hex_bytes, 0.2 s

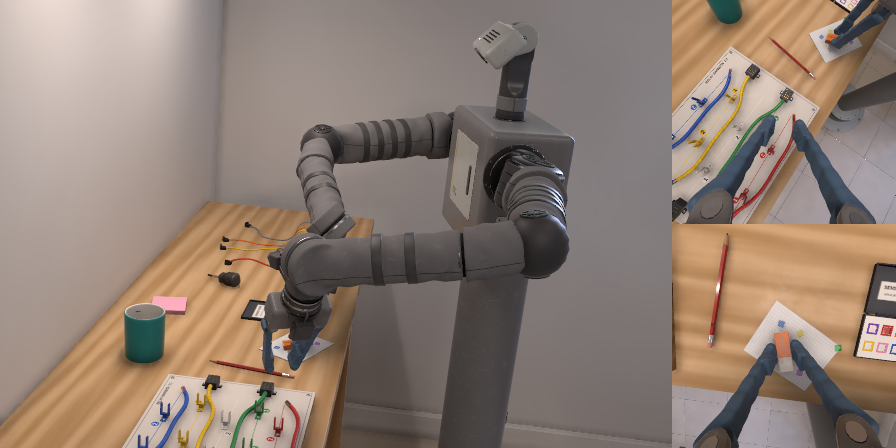R -14 771 1613, -19 98 -3, -18 0 98, 20. L -37 676 1324, -16 88 44, 94 0 34, 28. Camera 798, 3 31 95, 100 -8 0

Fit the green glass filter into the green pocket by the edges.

81E7F97F9800800800E9E800800800800800800C69
